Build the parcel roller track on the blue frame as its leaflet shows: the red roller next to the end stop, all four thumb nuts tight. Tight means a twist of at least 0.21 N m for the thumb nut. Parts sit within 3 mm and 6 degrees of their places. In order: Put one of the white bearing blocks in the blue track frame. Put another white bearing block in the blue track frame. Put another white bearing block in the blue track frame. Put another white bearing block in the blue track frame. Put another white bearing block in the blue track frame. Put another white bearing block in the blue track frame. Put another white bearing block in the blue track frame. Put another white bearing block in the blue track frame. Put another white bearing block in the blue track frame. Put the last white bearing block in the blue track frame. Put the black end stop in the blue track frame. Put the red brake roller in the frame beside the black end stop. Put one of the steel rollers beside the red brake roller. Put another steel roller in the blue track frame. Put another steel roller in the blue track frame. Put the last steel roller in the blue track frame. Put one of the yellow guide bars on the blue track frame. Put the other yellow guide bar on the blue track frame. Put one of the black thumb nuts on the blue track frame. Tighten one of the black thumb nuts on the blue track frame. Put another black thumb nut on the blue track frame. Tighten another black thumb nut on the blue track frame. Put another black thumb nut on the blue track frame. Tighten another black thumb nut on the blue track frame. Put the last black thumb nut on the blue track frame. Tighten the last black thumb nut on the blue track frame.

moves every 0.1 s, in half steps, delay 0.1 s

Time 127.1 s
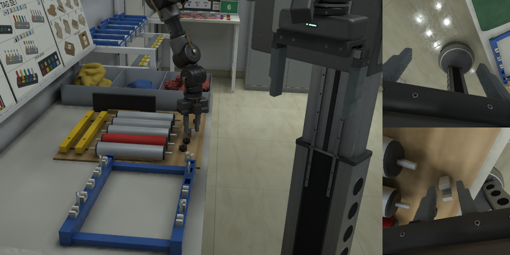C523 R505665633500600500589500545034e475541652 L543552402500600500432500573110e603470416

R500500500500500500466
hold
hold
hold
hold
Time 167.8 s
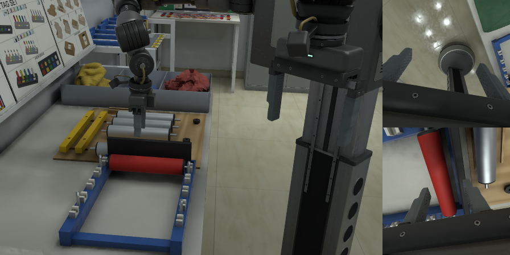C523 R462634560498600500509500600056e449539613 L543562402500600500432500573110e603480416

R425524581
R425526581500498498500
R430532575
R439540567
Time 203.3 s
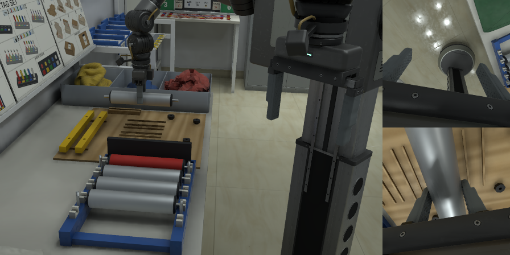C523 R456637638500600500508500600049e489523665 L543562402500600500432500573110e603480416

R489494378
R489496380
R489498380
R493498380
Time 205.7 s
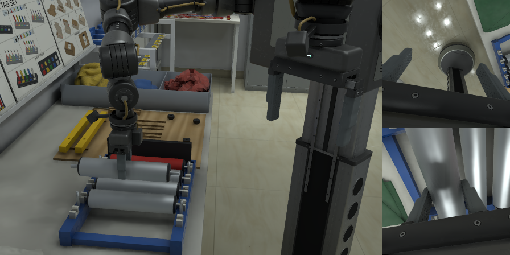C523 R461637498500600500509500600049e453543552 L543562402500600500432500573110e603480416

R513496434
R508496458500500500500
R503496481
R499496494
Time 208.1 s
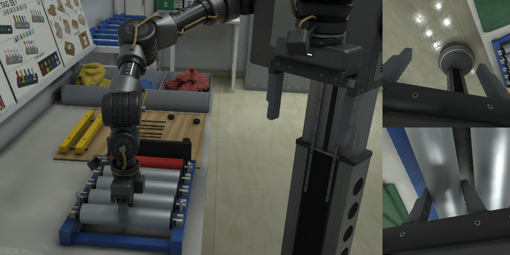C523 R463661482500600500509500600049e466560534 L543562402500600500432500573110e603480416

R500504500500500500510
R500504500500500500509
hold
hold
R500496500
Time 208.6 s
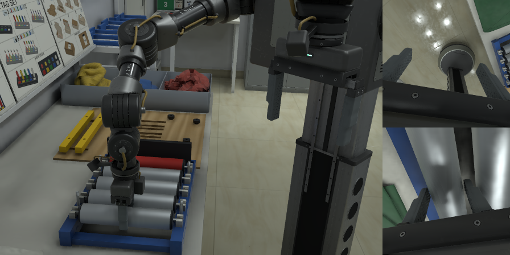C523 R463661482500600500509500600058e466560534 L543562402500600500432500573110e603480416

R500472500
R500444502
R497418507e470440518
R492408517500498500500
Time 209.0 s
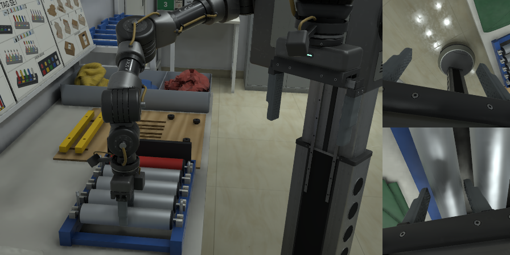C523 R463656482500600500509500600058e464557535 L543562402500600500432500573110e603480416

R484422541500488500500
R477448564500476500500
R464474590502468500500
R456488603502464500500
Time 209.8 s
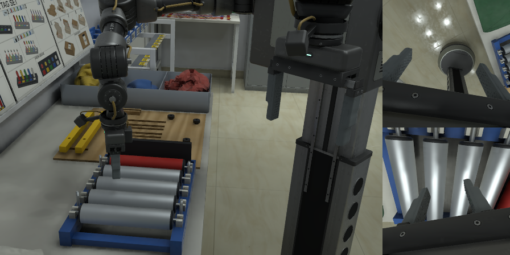C523 R452640510500600500476500597058e449542563 L543562402500600500432500573110e603480416

R456500613500462500500
R455500611500462500500
R454500614500460500500
R453498612500462500500
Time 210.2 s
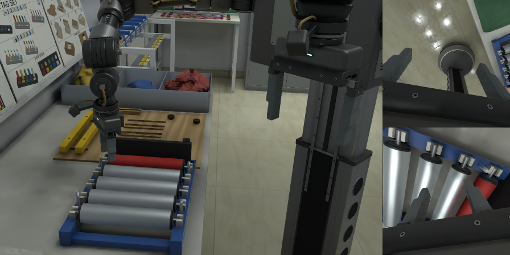C523 R443640533500600500451500587058e446539584 L543562402500600500432500573110e603480415

R454500614500462500500
R455500611500462500500
R456500613502462500500
R456498613502460500500
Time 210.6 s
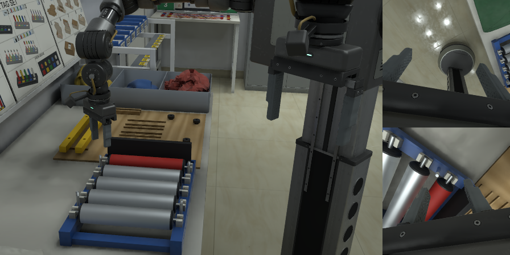C523 R434640555500600500430500571058e447536604 L543562402500600500432500573110e603480415

R456500613500460500500
R457500611500462500500
R456502613500462500500
R455502611500460500500
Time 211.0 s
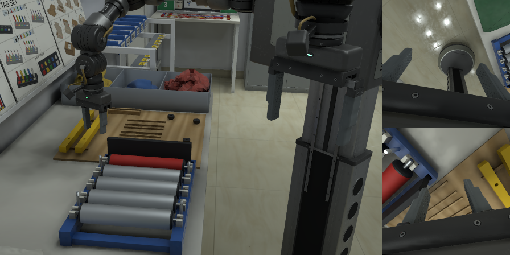C523 R425640577500600500414500550058e451535619 L543562402500600500432500573110e603480415

R456506605500458502500
R461512596500458502500e522514541
R467518583500458500500
R470524575500462500500
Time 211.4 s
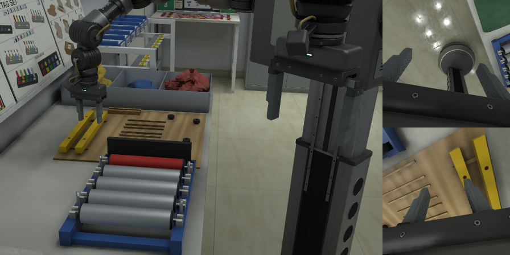C523 R416642600500600500402500521058e456537630 L543562402500600500432500573110e603480416

R471538569500476500500
R475554564
R482558547502498502500
R489548524e498534486
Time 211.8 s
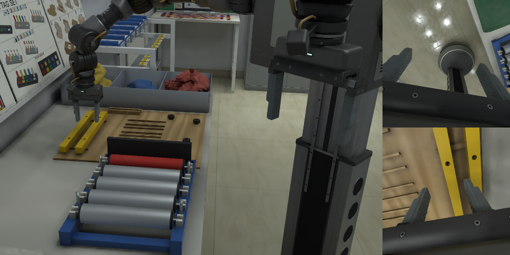C523 R410651613501600499400501507058e456542628 L543562402500600500432500573110e603480416

R497530507
R500514502
hold
hold
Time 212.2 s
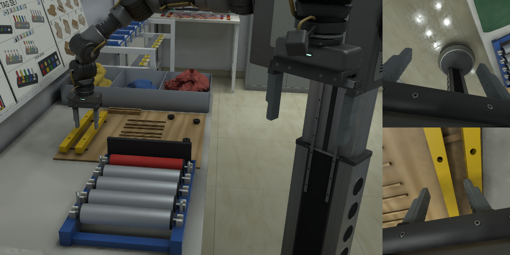C523 R409656615500600500400500507058e456545627 L543562402500600500432500573110e603480416

hold
hold
R502512514500500500482
R504526526
R505534532
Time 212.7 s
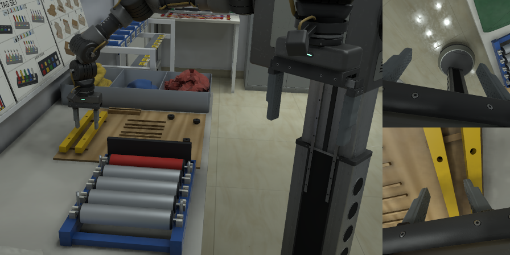C523 R410657617500600500400500507058e456546627 L543562402500600500432500573110e603480416

R504534526
R502532516
R503530508
R501518504
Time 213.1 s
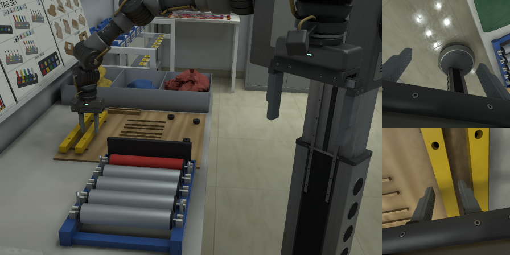C523 R410663621500600500400500507040e456550626 L543562402500600500432500573110e603480416

hold
hold
hold
hold
hold
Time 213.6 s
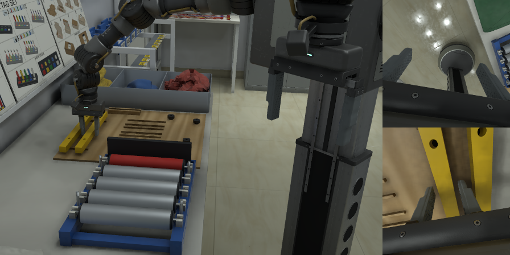C523 R410666621500600500400500507040e456552625 L543562402500600500432500573110e603480416

R498500500
hold
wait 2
R502500500500500500460
hold
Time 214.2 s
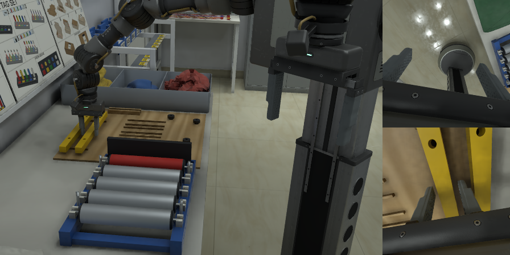C523 R410666622500600500400500507040e456552625 L543562402500600500432500573110e603480416

hold
hold
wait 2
R500486498
R501462494
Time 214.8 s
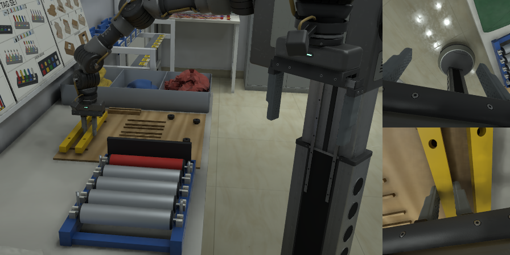C523 R410666621500600500400500507023e456552625 L543562402500600500432500573110e603480416

R503434481
R510416458
R517414435
R520426412
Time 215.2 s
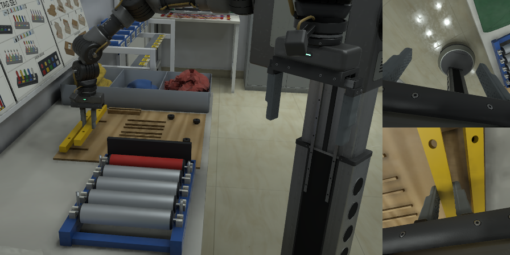C523 R411653616499600500400499507023e457542631 L543562402500600500432500573110e603480416

R522446400500502498500
R523460390
R524472387
R526480383
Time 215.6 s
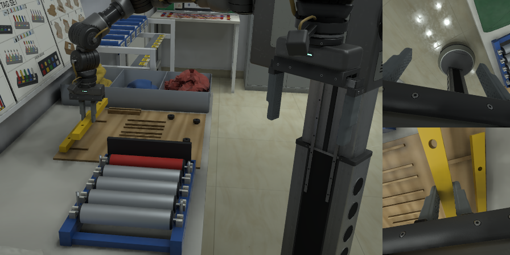C523 R415643599500600500400500508023e456539629 L543562402500600500432500573110e603480416

R528484385e473494439
R528486385
R526488385
R526488383
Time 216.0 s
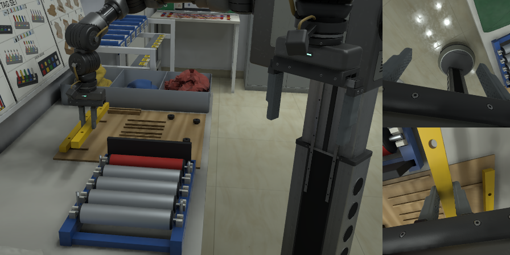C523 R420640577500600500400500508023e451538618 L543562402500600500432500573110e603480416

R526488385
R526486383
R526486385
R526486385
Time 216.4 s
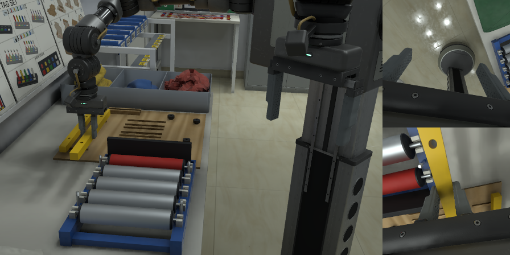C523 R426638551500600500400500508023e446539598 L543562402500600500432500573110e603480416

R528488385e494496400
R526490387
R526492385
R526498385
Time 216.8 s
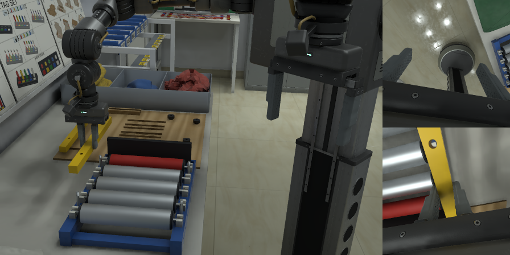C523 R431636528500600500400500508023e446539578 L543562402500600500432500573110e603480416

R525510389
R524522398
R519532422
R512536454
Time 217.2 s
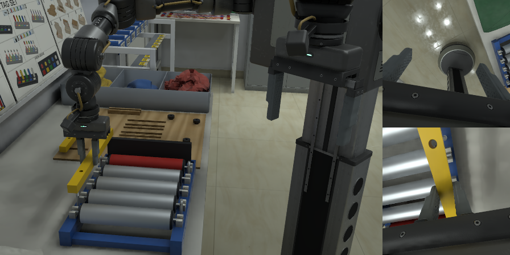C523 R436638509500600500400500508023e449542562 L543562402500600500432500573110e603480416

R503530481
R501518494
R500506500500502500500
hold
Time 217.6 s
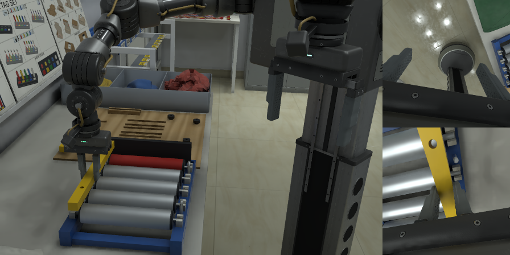C523 R437644503500600500400500508023e452546555 L543562402500600500432500573110e603480416

hold
hold
hold
R487500522
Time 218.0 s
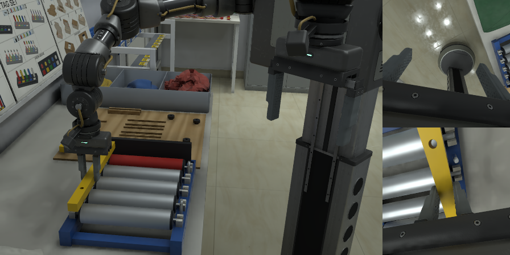C523 R437644503500600500400500509023e452546555 L543562402500600500432500573110e603480416

R475502540
R472504546
R477506538
R485510524
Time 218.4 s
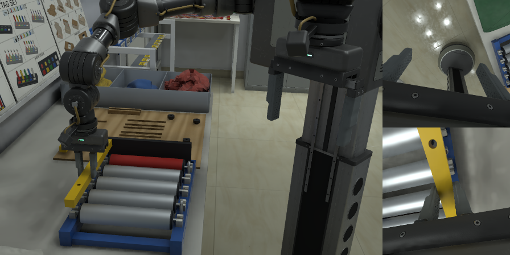C523 R433645509500600500400500509023e450546561 L543562402500600500432500573110e603480416

R495514509
R500516502
R502518500
R500518500
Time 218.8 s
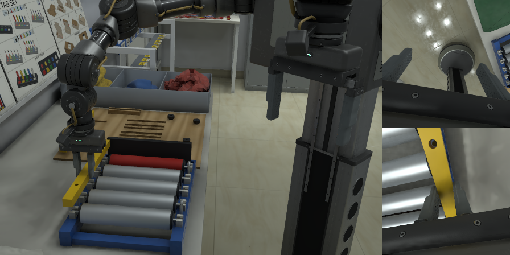C523 R432647511500600500400500509023e450548561 L543562402500600500432500573110e603480416

R500516500
R500508500
hold
hold
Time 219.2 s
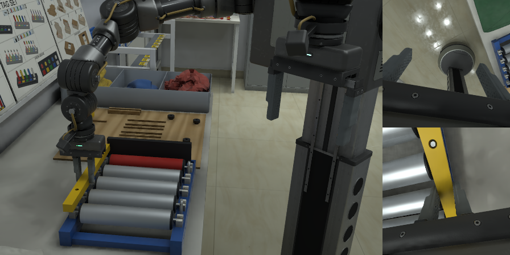C523 R431651512500600500400500509023e451550560 L543562402500600500432500573110e603480416

hold
hold
R500506502
R500514500
R502520500
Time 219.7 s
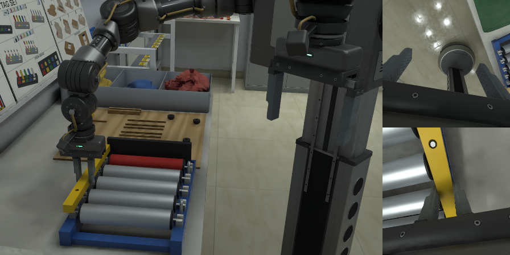C523 R431651512500600500400500509023e451550560 L543562402500600500432500573110e603480416

R502516500
hold
R500502500
hold
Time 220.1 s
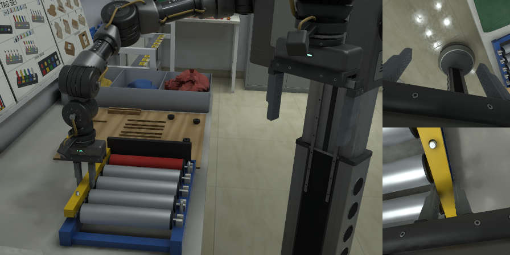C523 R432654511500600500400500509023e452552559 L543562402500600500432500573110e603480416

hold
hold
R500502500500500500517
hold
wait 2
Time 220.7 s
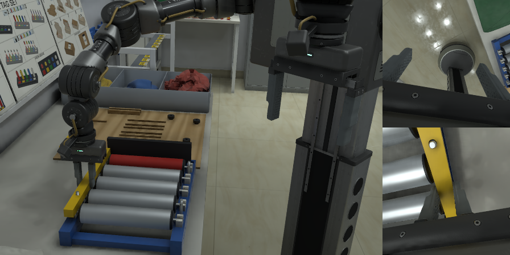C523 R432654511500600500400500509024e452552559 L543562402500600500432500573110e603480416

hold
hold
R500484502
R500460502
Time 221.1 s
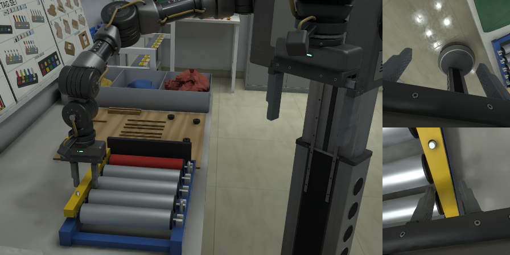C523 R432654511500600500400500509040e452552559 L543562402500600500432500573110e603480416

R497438507
R494428515
R487438538
R477460568
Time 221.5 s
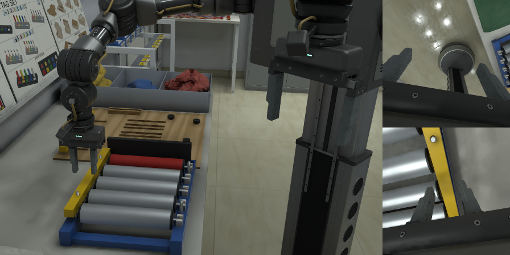C523 R431643513500600500400500509040e449546563 L543562402500600500432500573110e603480416

R469482595
R463492606
R462496613
R462496615e497486591
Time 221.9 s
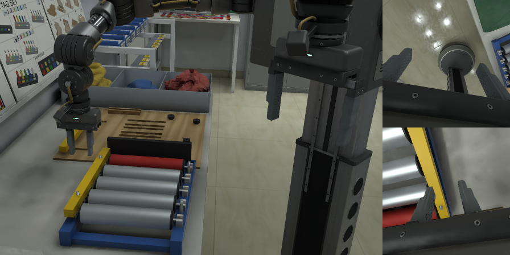C523 R424639531500600500400500509040e446541579 L543562402500600500432500573110e603480416

R464496614e500486587
R463496610e506488582
R464496612500498500500e510492581
R462496615e511492575
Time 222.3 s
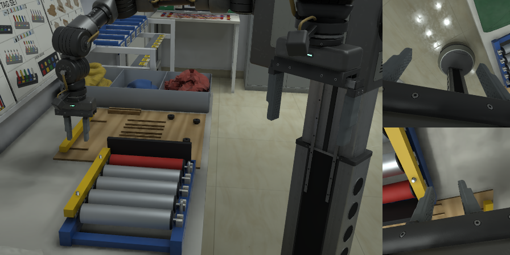C523 R417638554500600500400500509040e446539596 L543562402500600500432500573110e603480416

R462496615e514490569
R462496613
R462496613
R462496613
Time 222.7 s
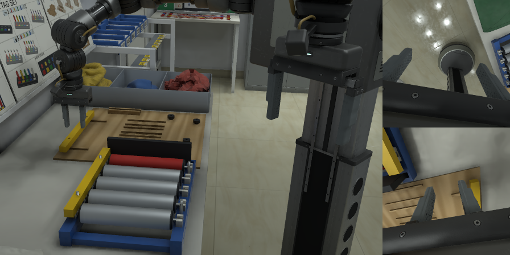C523 R409637576500600500400500508040e449537610 L543562402500600500432500573110e603480416

R462496613
R462496615
R463496610
R464496604
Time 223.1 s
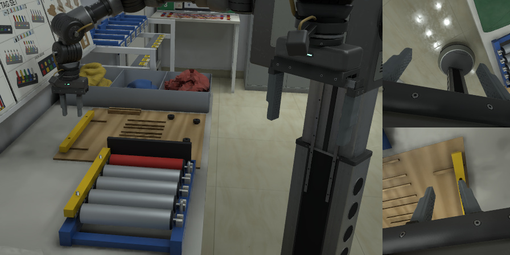C523 R402636599500600500400500508040e451537619 L543562402500600500432500573110e603480416

R470496589
R477496568
R486498542
hold
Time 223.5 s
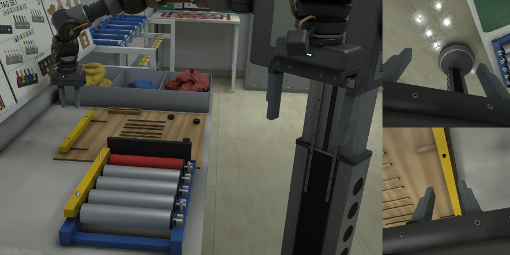C523 R396636615500600500400500508040e452538620 L543562402500600500432500573110e603480416

R499500504
hold
hold
R500504500500498500500 L500504500
R500516500e500512500 L500516500e500516500
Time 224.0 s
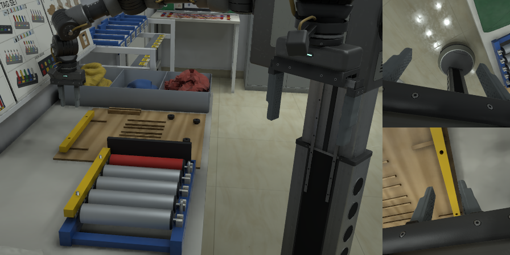C523 R396636616500600500400500508040e452539620 L543562402500600500432500573110e603480416

R500532500e500530502 L500534500e500534500
R500548498e500546502 L500550500e500548500
R500558500e500554498 L500558500e499554496
R500556500e500552498 L500554500e499552496
